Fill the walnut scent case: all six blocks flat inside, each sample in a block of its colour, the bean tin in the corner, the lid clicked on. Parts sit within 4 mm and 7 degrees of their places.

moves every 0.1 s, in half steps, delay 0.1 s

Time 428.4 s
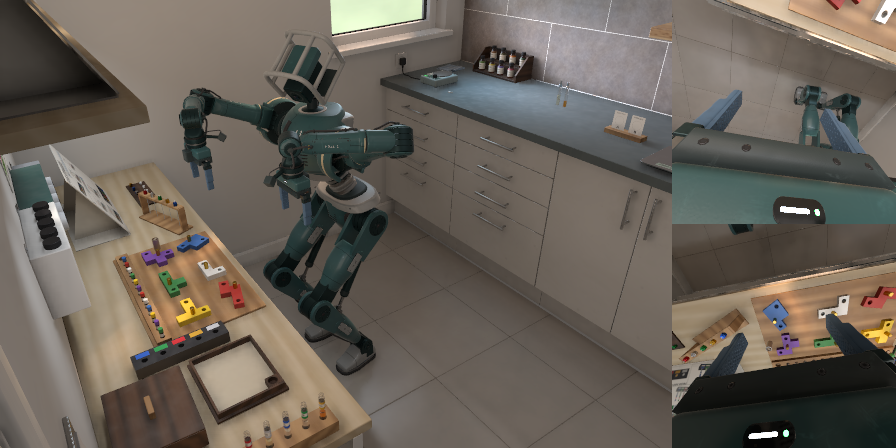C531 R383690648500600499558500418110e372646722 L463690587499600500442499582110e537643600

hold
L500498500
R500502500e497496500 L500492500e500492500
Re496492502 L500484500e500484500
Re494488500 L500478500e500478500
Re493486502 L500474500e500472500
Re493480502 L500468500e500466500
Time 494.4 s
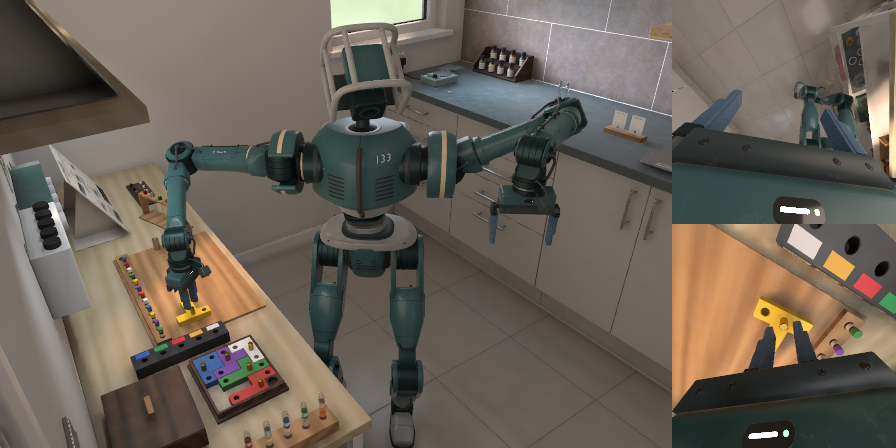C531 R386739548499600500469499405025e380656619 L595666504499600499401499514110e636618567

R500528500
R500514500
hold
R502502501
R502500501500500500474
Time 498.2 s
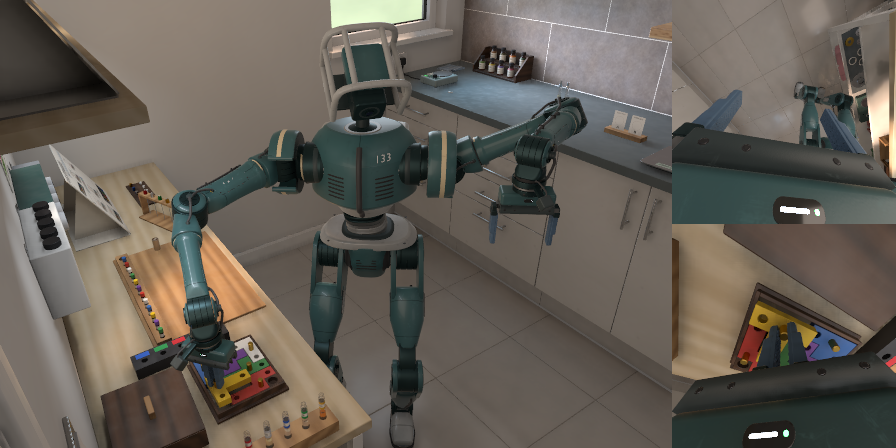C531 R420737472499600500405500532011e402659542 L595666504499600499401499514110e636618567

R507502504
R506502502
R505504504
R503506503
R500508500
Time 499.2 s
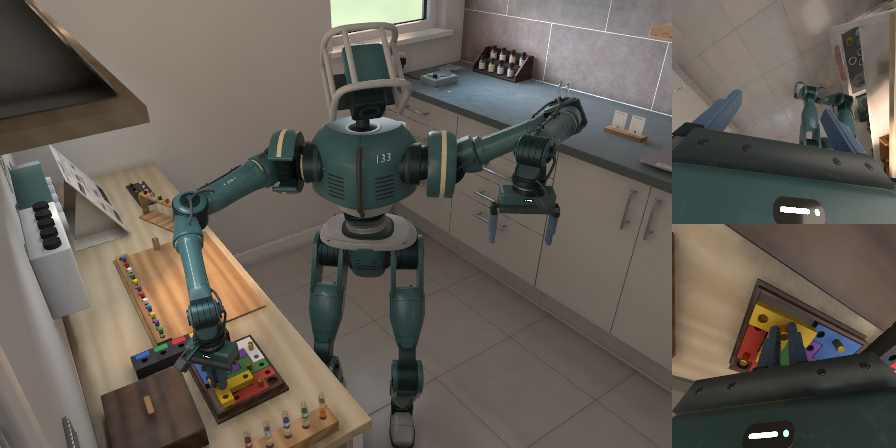C531 R421739473500600500405500531011e402660542 L595666505499600499401499514110e636618567

hold
hold
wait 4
R500498500
R500494500
R500490500
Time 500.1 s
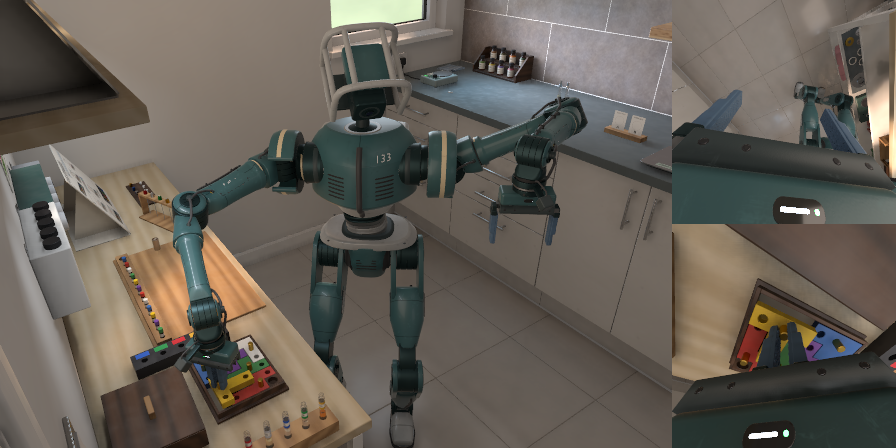C531 R421739473500600500405500532011e402660542 L595666504499600499401499514110e636618567

R500492500
R500496500
R500498500
hold
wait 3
R497500497
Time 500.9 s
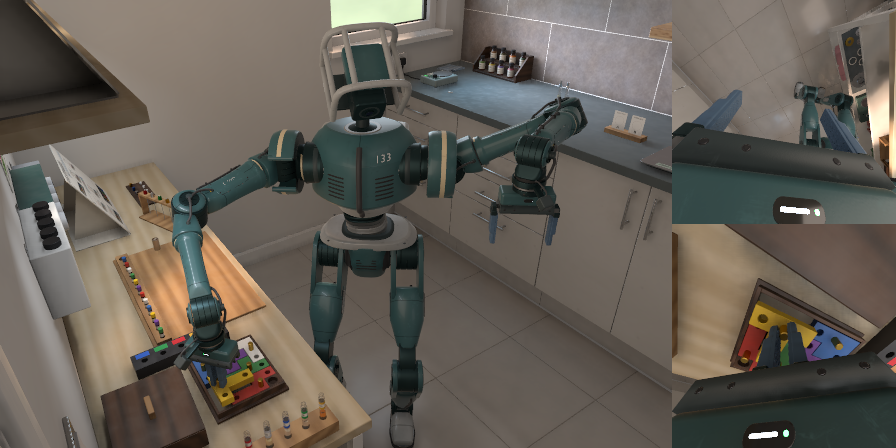C531 R421737473499600500405500532011e402659542 L595666504499600499401499514110e636618567

R495500496
R495502496499500502500
R495502496
R495502496500500503500
R497502497
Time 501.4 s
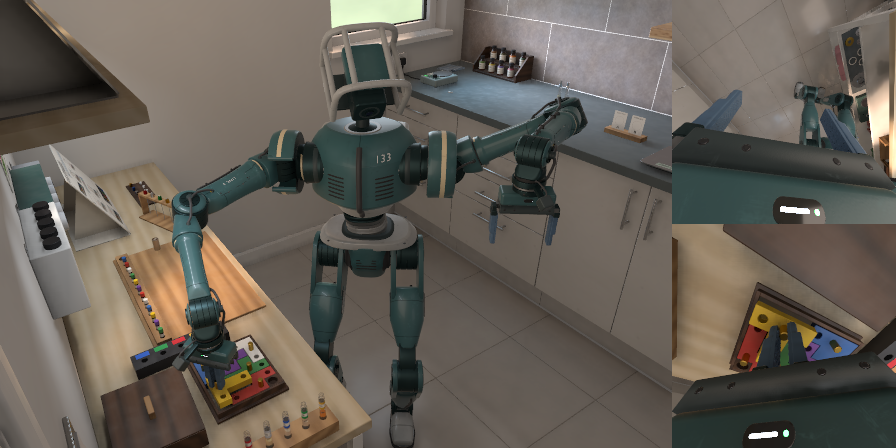C531 R420738472499600499405499532011e402659542 L595666504499600499401499514110e636618567

R498506499
R500508500
R500508500
R500506500
R500506500
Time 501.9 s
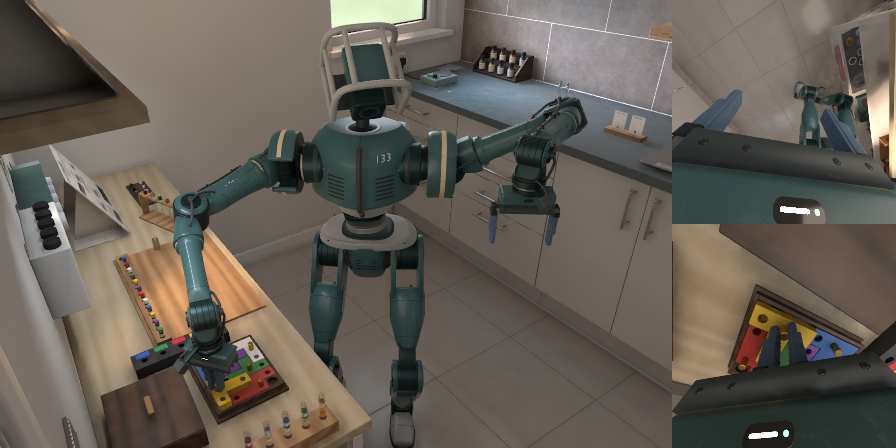C531 R420739472498600499405498532011e403660541 L595666504499600499401499514110e636618567

R500508500
R500510500
R500510500
R499510502
R499510502
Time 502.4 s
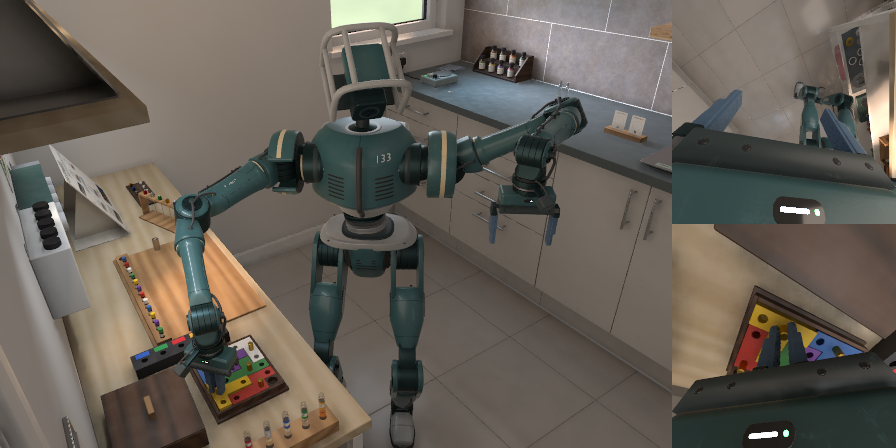C531 R420742472498600499405498532011e404661541 L595666504499600499401499514110e636618567

R500510500
R501506498
hold
hold
R500500500500500500500
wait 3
R500500500500500500510
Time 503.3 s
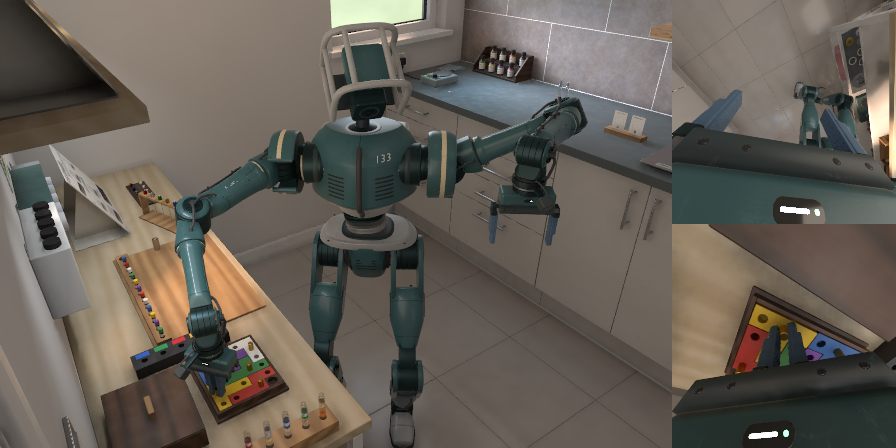C531 R420743472498600500405499531011e404662541 L595666504499600499401499514110e636618567

R500500500500500500508
hold
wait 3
R500496500
R500488500
R499470502
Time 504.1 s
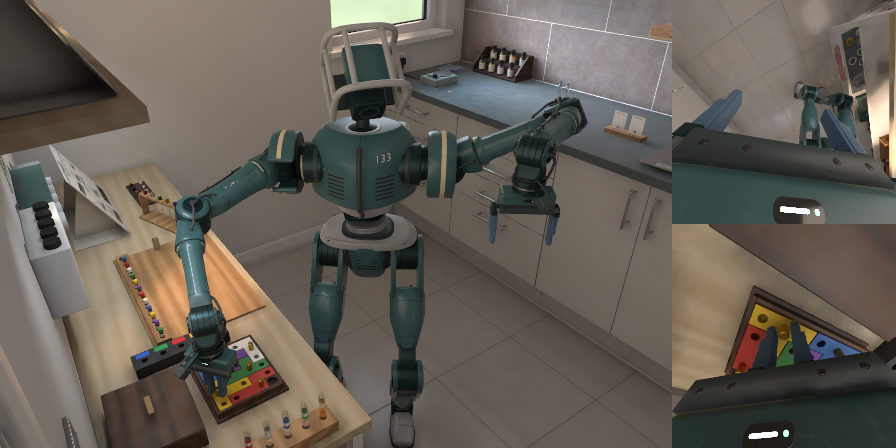C531 R420743472498600500405499531019e404662541 L595666504499600499401499514110e636618567

R495456506
R483460522
R469472545
R450486570
R437496588500500500506
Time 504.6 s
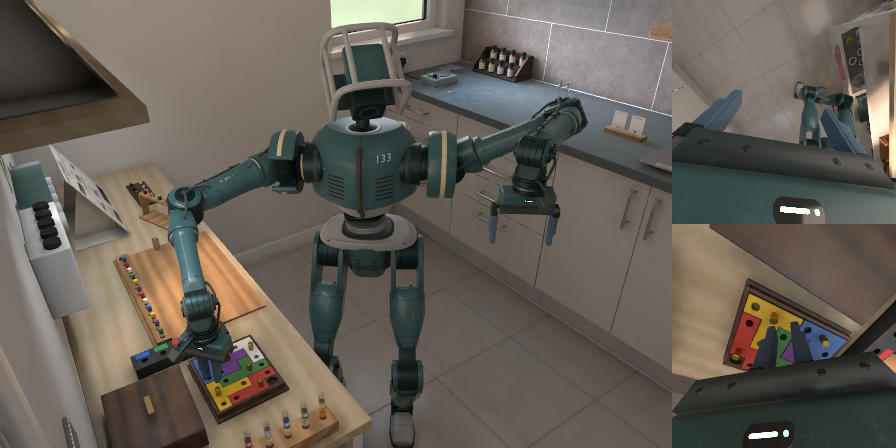C531 R417735475498600499405498531019e397657547 L595666504499600499401499514110e636618567

R430500598
R429500600
R429500597501500498500
R427500599
R429500600
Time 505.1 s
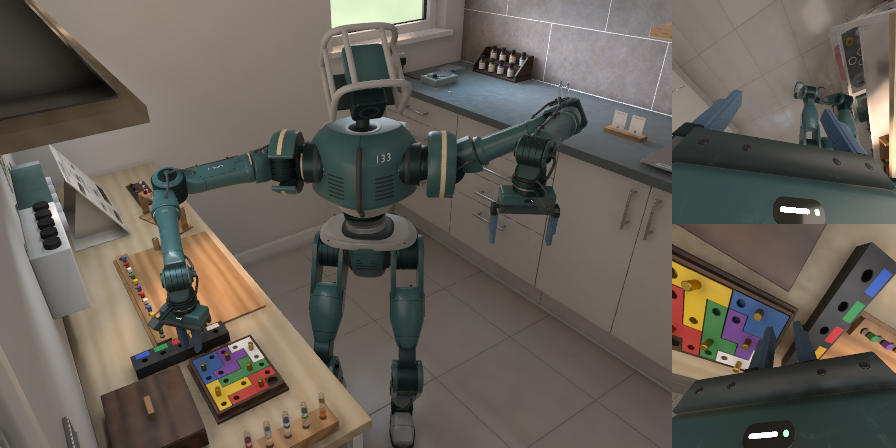C531 R397734502498600499405498531025e382655573 L595666504499600499401499514110e636618567

R429500600
R427500599
R427500599
R429500600
R429500600
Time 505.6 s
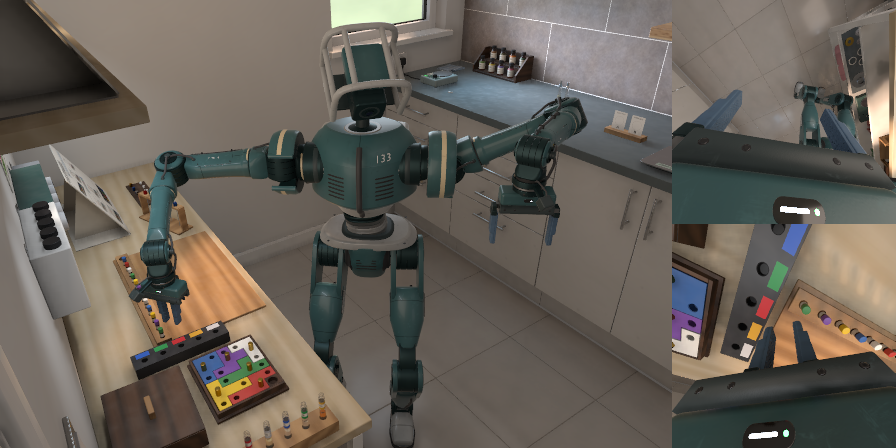C531 R380734526498600499405499531025e377655601 L595666504499600499401499514110e636618567

R427500599501500498500e519506588
R427500599
R429502597
R427500599500500500500
R427500599e524502558
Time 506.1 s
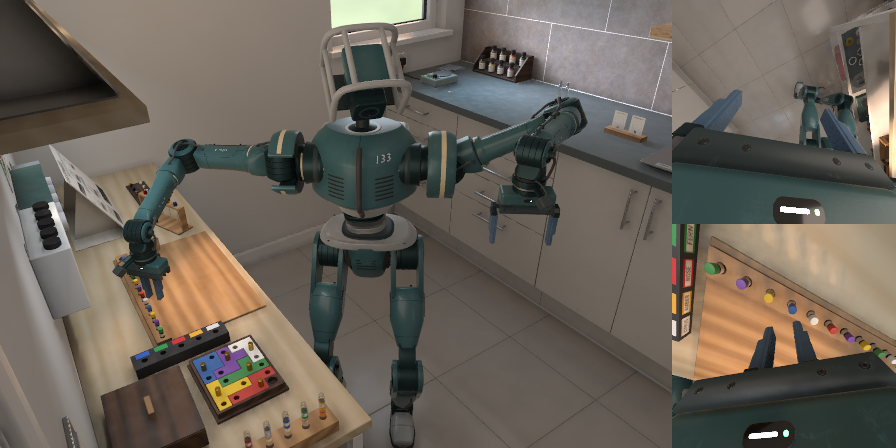C531 R358734556499600499405499531025e382656625 L595666504499600499401499514110e636618567

R427500599e522504548
R427500599e520508538
R427500599
R427500599
R426500600
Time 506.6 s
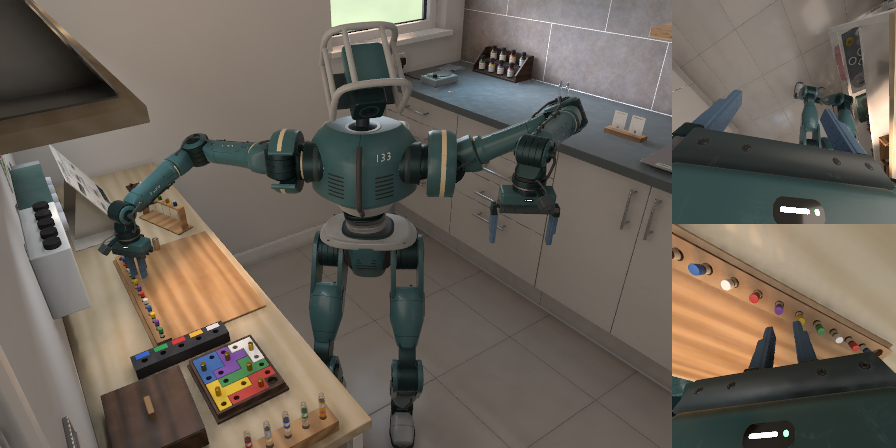C531 R341734580499600499405500531025e388657637 L595666504499600499401499514110e636618567

R426500597e505508504
R429500597500500500500e495516493
R436500585
R447500570
R465500544
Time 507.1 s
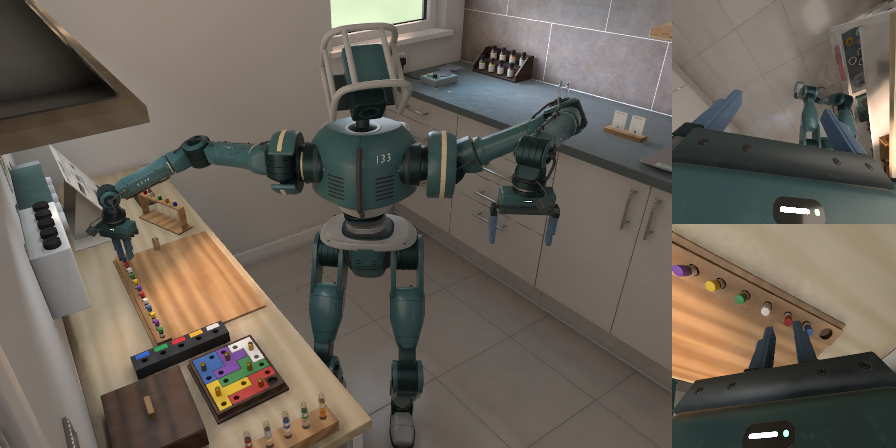C531 R321734607500600499405500532025e388659637 L595666504499600499401499514110e636619567

R482502524
hold
R499500502
hold
hold
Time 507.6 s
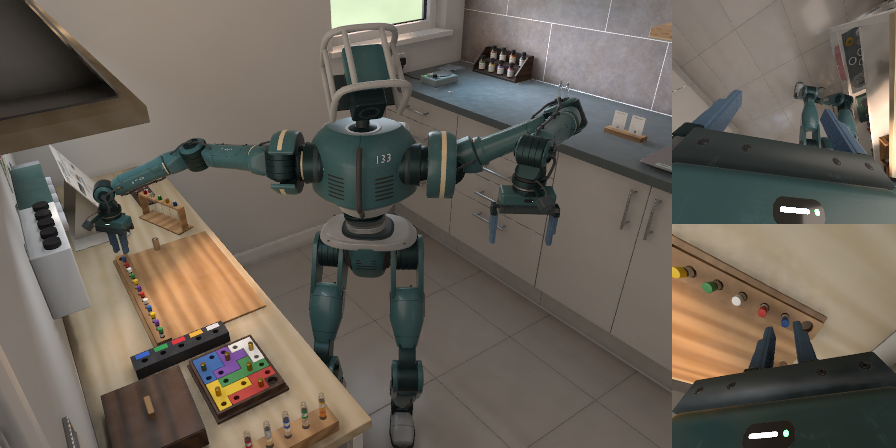C531 R315734615499600499405500531025e386660634 L595666504499600499401499514110e636618567

R500504500
R499510502
R500520500
R500528500
R500532500
R500532500
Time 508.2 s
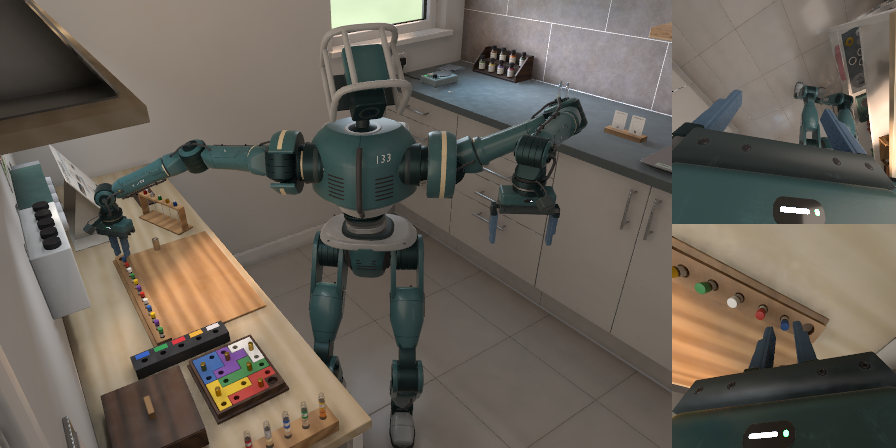C531 R315738615499600499405500531025e386661633 L595666504499600499401499514110e636618567

R500522500
R500512500
hold
hold
hold
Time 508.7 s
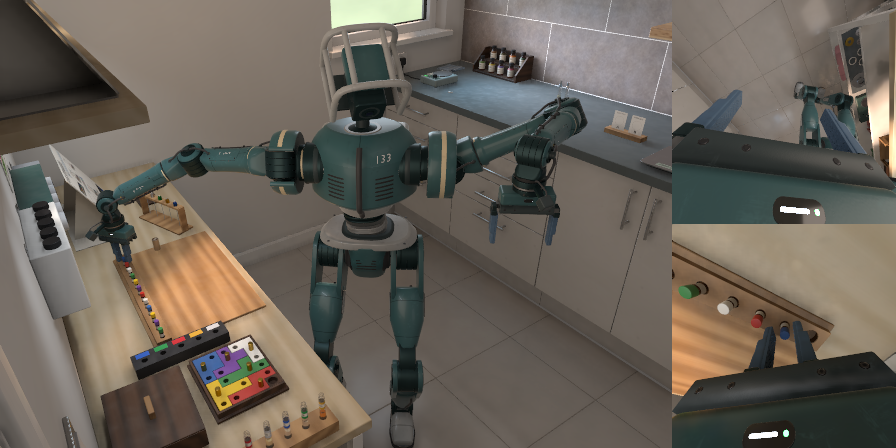C531 R315743615499600499405500531025e385663631 L595666504499600499401499514110e636618567

R500500500500500500484
hold
hold
hold
R500500500500500500496
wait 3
R500494500
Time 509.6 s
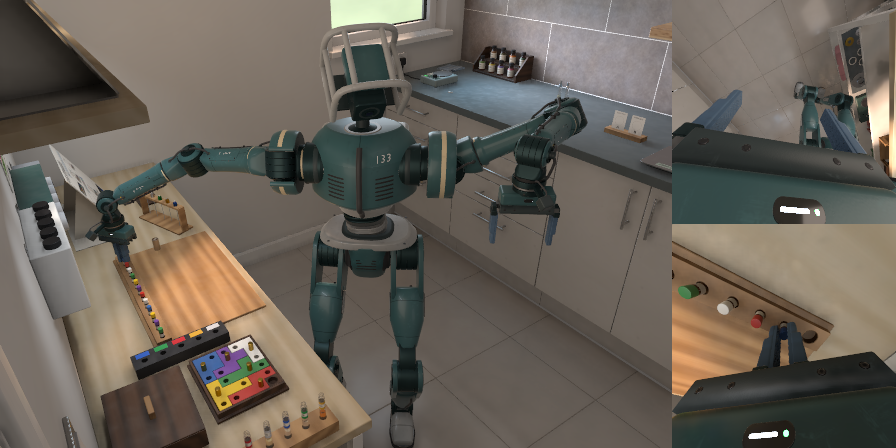C531 R315743615499600499405500531011e385663631 L595666504499600499401499514110e636618567

R500484500
R500464500
R503446497
R514438483e512480529
R529442467
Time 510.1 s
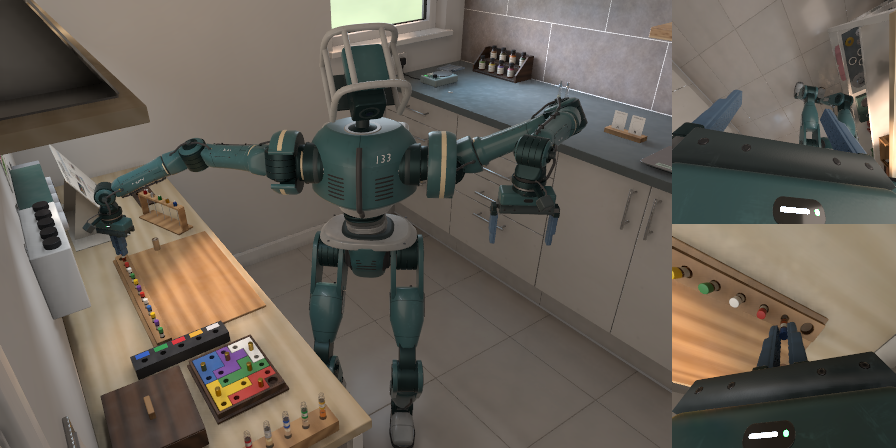C531 R315734615499600499405500531011e386660633 L595666504499600499401499514110e636618567

R548462441
R568482419
R579494407e511492518
R583498405e505496510
R584502403e497498495
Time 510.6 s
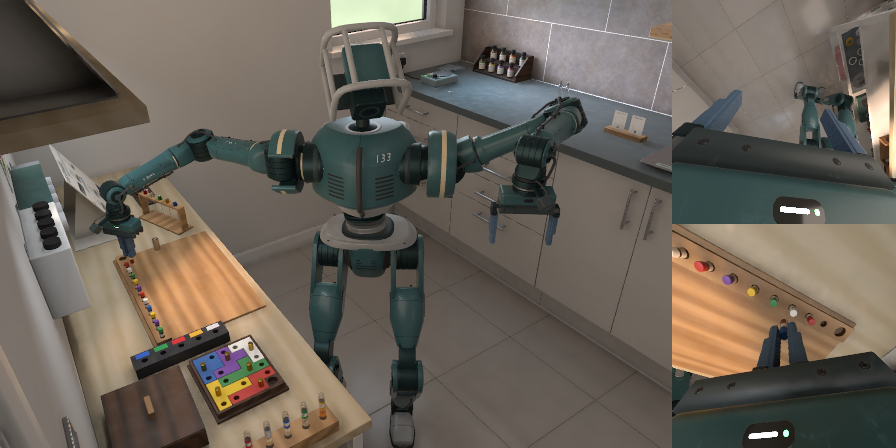C531 R331727596499600499405499531011e390655641 L595666504499600499401499514110e636618567

R584502401e492500488
R582500399e486498477
R582502402e481500467
R582500402e477500459
R584500403e475500449
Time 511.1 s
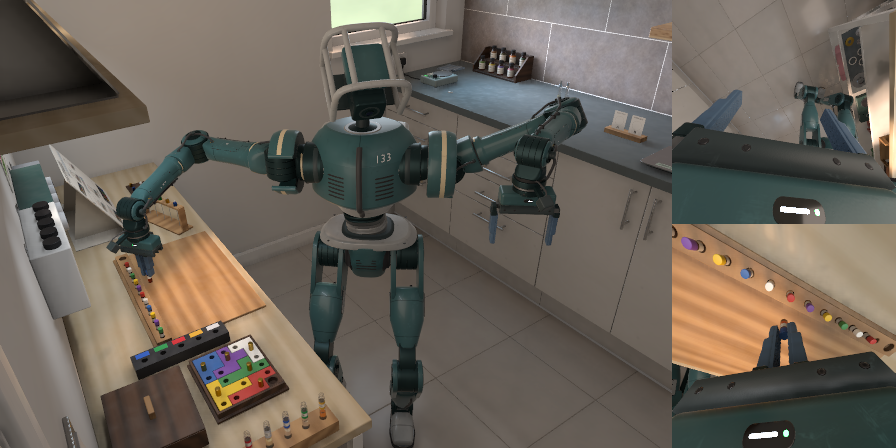C531 R354727569499600499405499531011e387655637 L595666504499600499401499514110e636618567

R581500404e473500440
R581500404e472502428
R582502402
R581500404
R581500404
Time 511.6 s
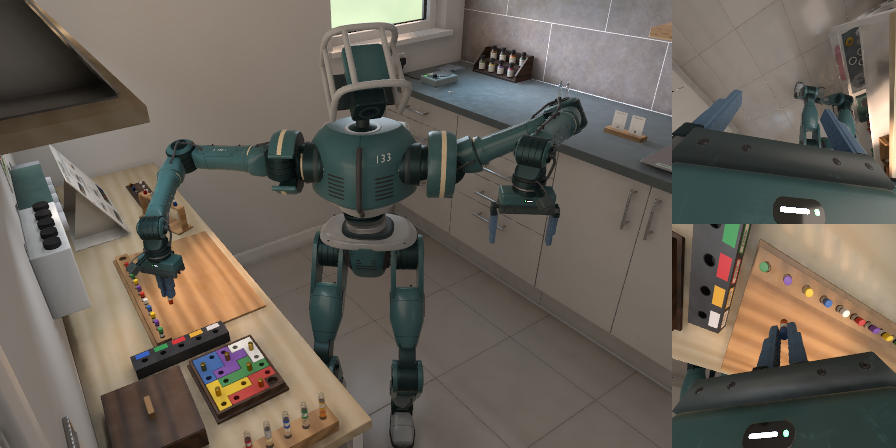C531 R376727543499600499405499531011e380655619 L595666504499600499401499514110e636618567

R581500404
R581500404
R581502404
R579506407
R573514413e519498392
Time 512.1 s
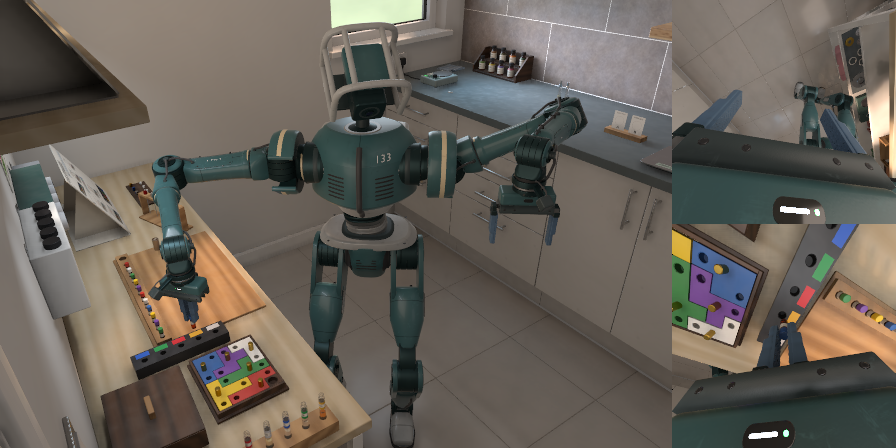C531 R396727520499600499405500531011e378655591 L595666504499600499401499514110e636618567

R558530434e522502413
R539540455
R520538477
R505524491
R501512498
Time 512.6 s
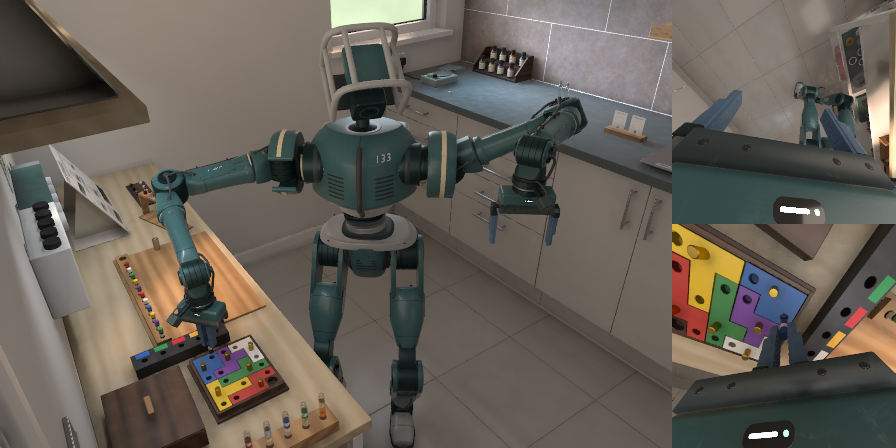C531 R409735504500600499405500531011e383657571 L595666504499600499401499514110e636618567

hold
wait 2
R497500500
R496502499
R497506497
R498508499
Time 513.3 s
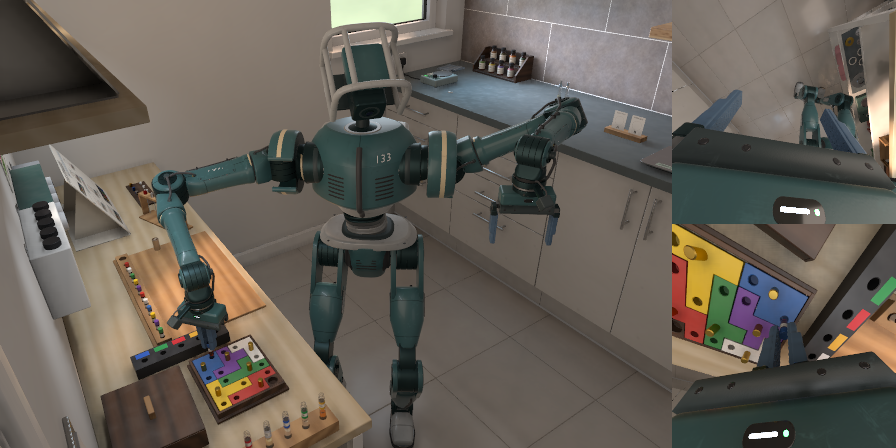C531 R409736503500600499405500531011e383658571 L595666504499600499401499514110e636618567

R500508500
R500508500
R500508500
R500510500
R500510500
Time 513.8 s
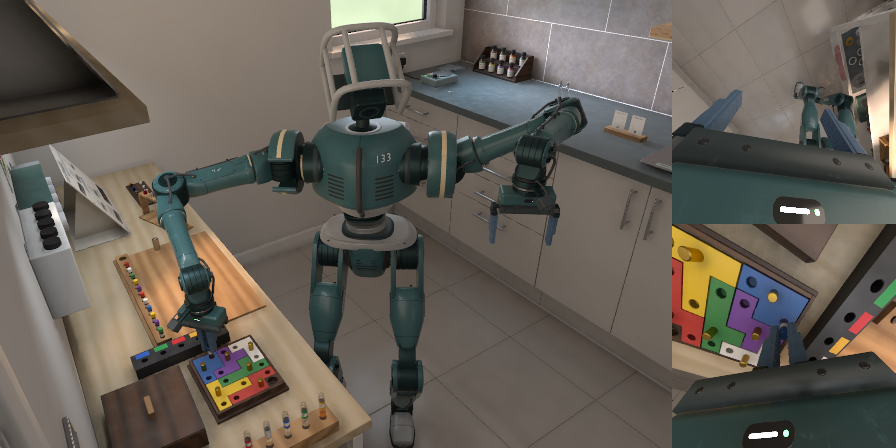C531 R409738503500600499405500531011e383658570 L595666504499600499401499514110e636618567

R500510500
R500510500
R502508501
R502504501
R500502500
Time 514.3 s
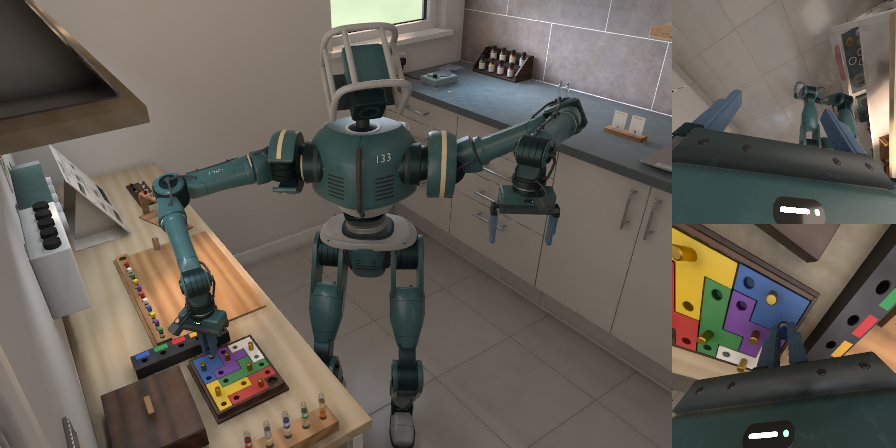C531 R409741503500600499405500531011e383659570 L595666504499600499401499514110e636618567

hold
hold
hold
R500500500500500500510
R500500500500500500509
hold
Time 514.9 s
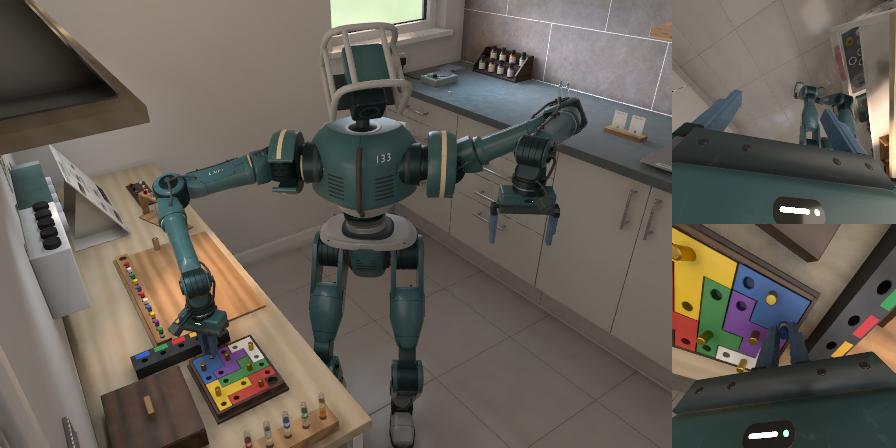C531 R409741503500600499405500531014e383659570 L595666504499600499401499514110e636618567

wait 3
R500492500
R500484500
R499470502
R495464506
R482472521
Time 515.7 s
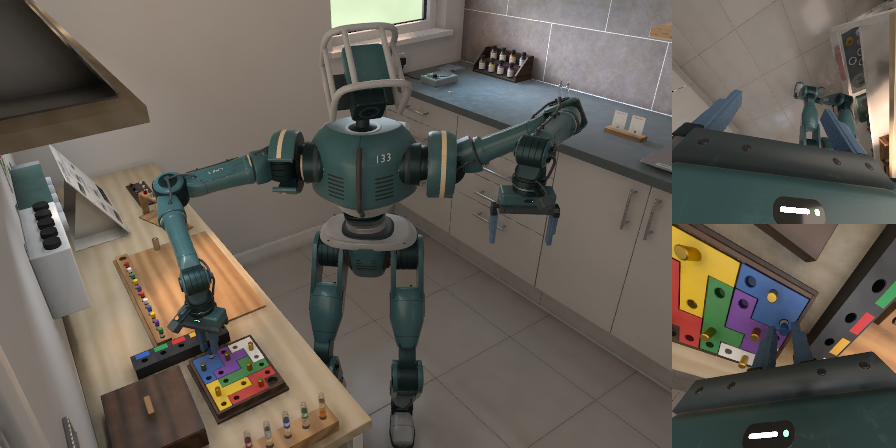C531 R409738503500600499405500531020e383658571 L595666504499600499401499514110e636618567

R466486542
R445494563
R430498580500500500505
R424500590
R421500593
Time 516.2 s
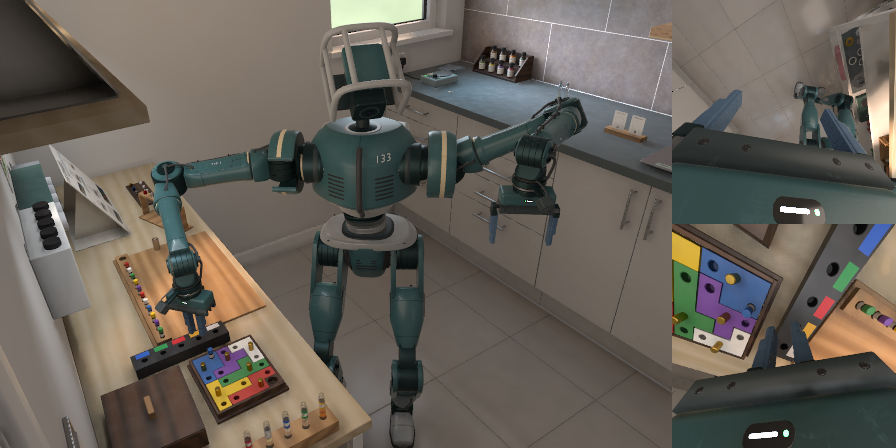C531 R397734516499600499405500531022e378656587 L595666504499600499401499514110e636618567

R421500593
R421500593
R421500593
R420500592e516494585
R420500592e521500579 Le500502500
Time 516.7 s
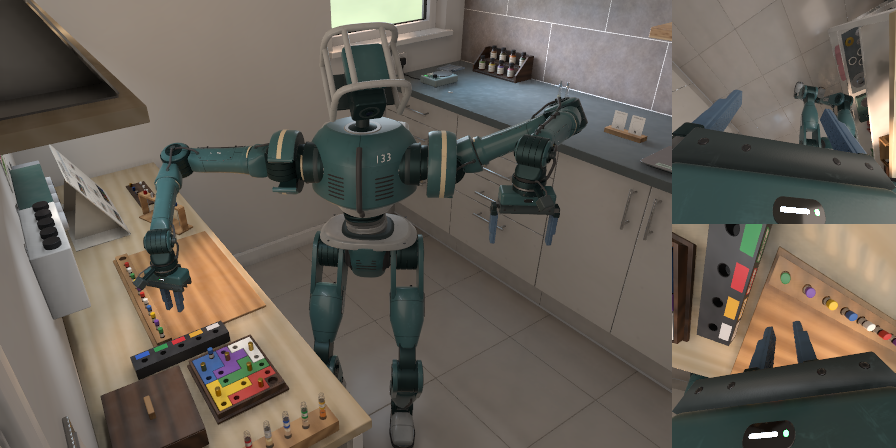C531 R376734542499600499405500531025e379654614 L595666504499600499401499514110e636618567

R421500593
R421500593
R419500594
R420500592e519500543
R420500592e518504537
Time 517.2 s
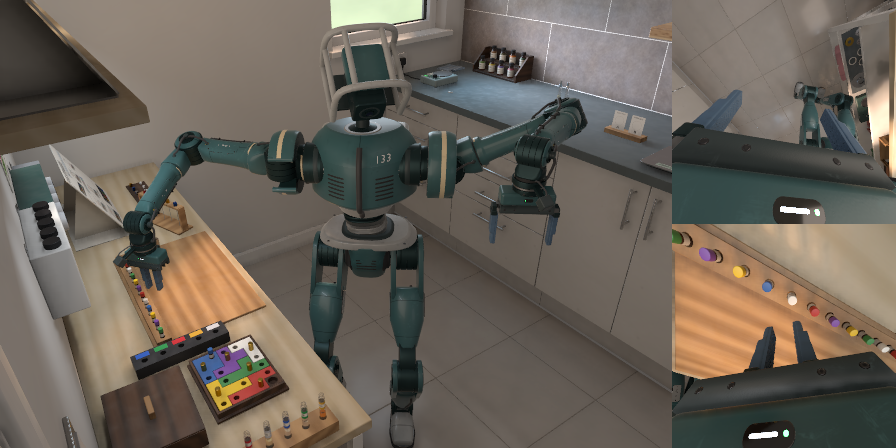C531 R355734567500600499405500531025e385653632 L595666504499600499401499514110e636619567

R420500592e513502527
R420500595e508502518
R421500593e503504508
R421500591e501512498
R430500580
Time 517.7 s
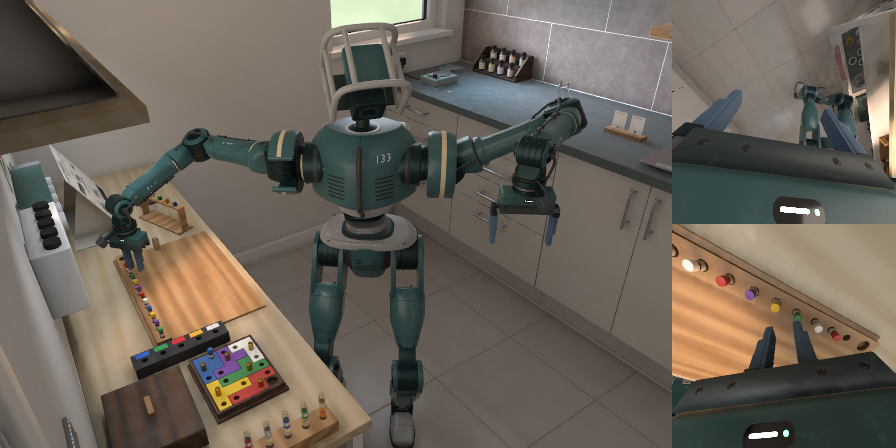C531 R335734590500600499405500531025e388654638 L595666504499600499401499514110e636619567

R444500565
R463500542502500501500
R480502520
R493502508
hold
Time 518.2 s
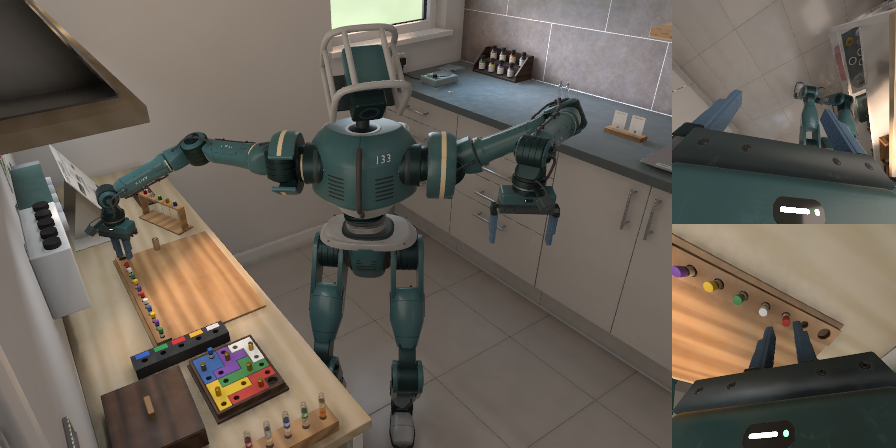C531 R320734607500600499405500531025e387656636 L595666504499600499401499514110e636619567

hold
hold
R498504499
R498508499
R498518499
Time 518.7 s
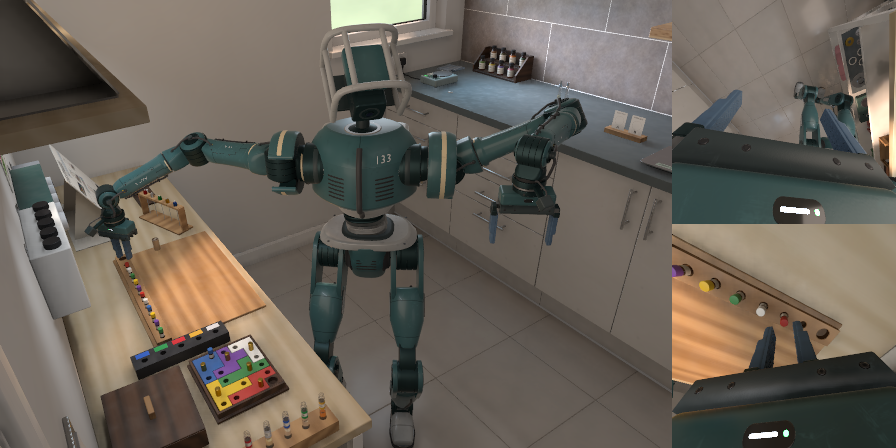C531 R320734607499600499405500531025e387656636 L595666504499600499401499514110e636619567

R500528500
R500532500
R500532500
R500522500
R498512499
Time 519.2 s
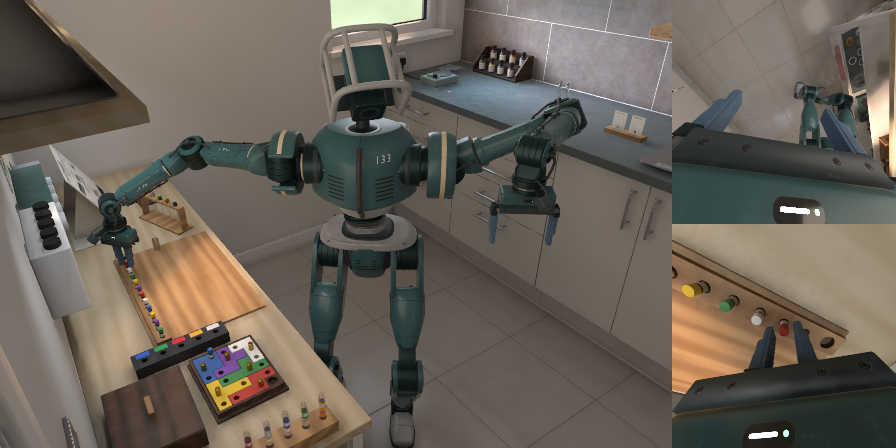C531 R320742607499600499405500531025e385658633 L595666504499600499401499514110e636619567

R500504500
hold
hold
R500500500500500500484
hold
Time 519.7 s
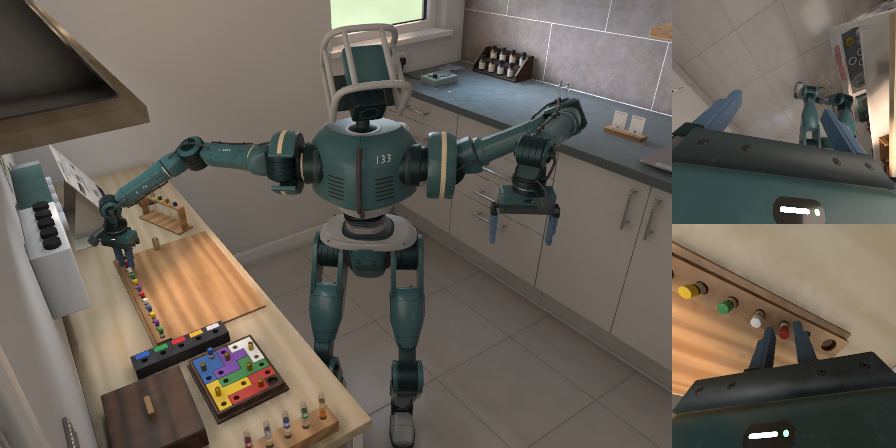C531 R320743607499600499405499531024e385658632 L595666504499600499401499514110e636619567

hold
hold
R500500500500500500496
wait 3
R500494500
R500484500
R500464500
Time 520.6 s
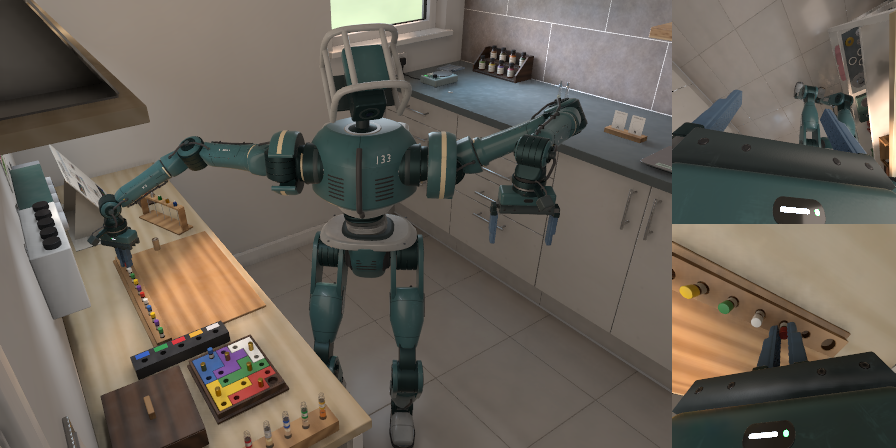C531 R320742607499600499405500531011e385658633 L595666504499600499401499514110e636619567

R503446497e511488520
R516440485e513488527
R532444469
R556460448
R576478428
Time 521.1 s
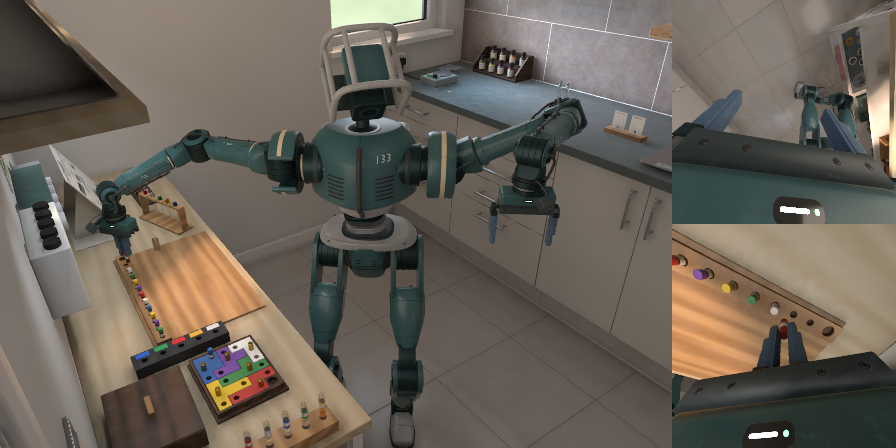C531 R323730604499600499405499531011e388655638 L595666504499600499401499514110e636619567

R588494417e508488512
R593500414e503496505
R595500413e497498495
R595500413e492498488
R595502413e486502477
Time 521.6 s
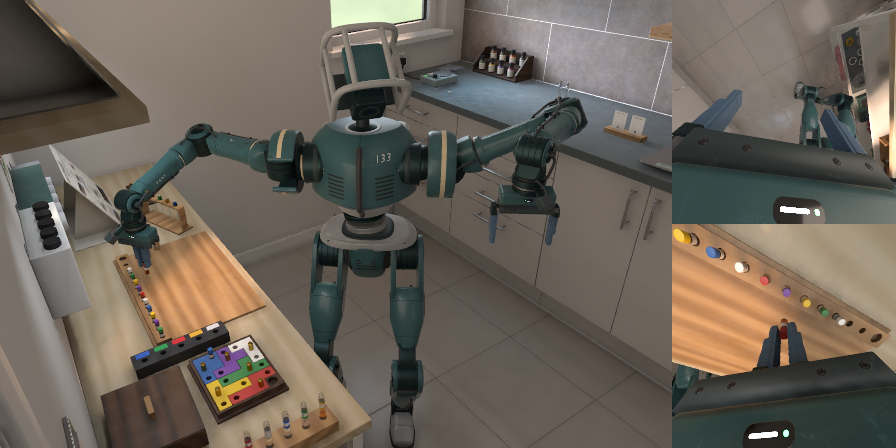C531 R346726583499600499405499531011e390651641 L595666504499600499401499514110e636618567

R593500411e481502470
R592500413e476504455
R590500414e474504448
R593502414e472506438
R593500414e471510424
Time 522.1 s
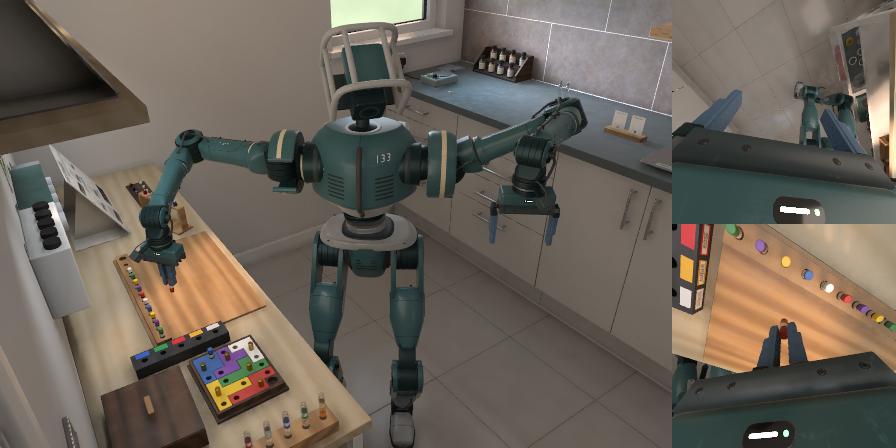C531 R373727557499600499405499531011e385652631 L595666504499600499401499514110e636618567

R593500414
R593500414
R592500413
R590500414
R590502414
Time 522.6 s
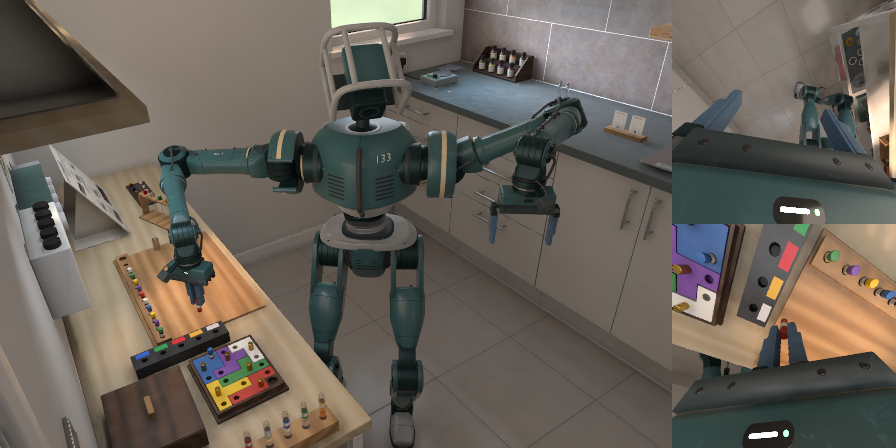C531 R399726533499600499405499531011e378655607 L595666504499600499401499514110e636618567

R592502413
R592500413e518504378
R590500414
R592498413
R592502416
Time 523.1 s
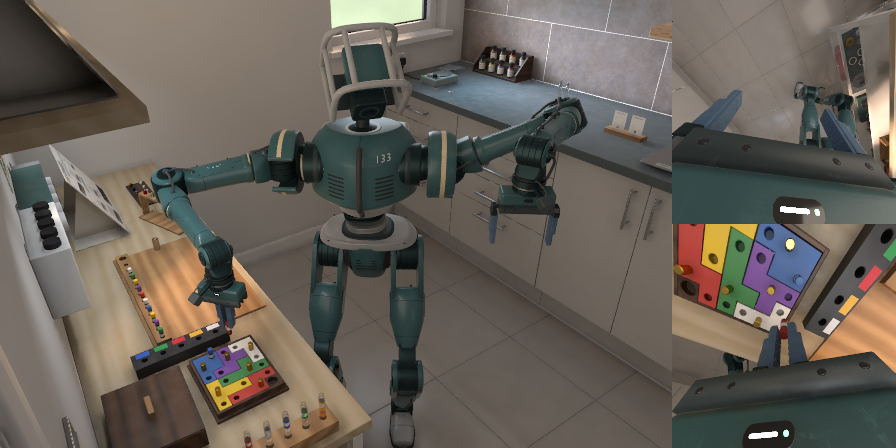C531 R423727510499600500405500532011e381657575 L595666504499600499401499514110e636618567

R589506416
R584514422
R565532440
R544544459
R520538477
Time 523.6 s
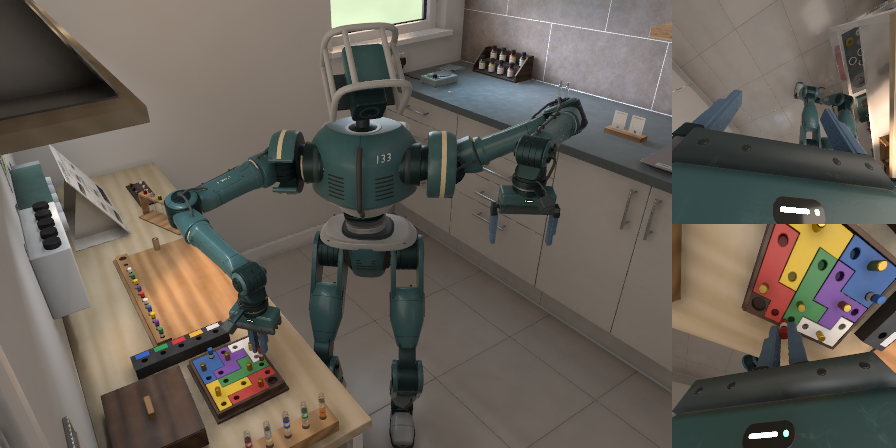C531 R444730492500600500405500531011e396661549 L595666504499600499401499514110e636618567

R504524493
R500510500
hold
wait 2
R500502500
R500504500
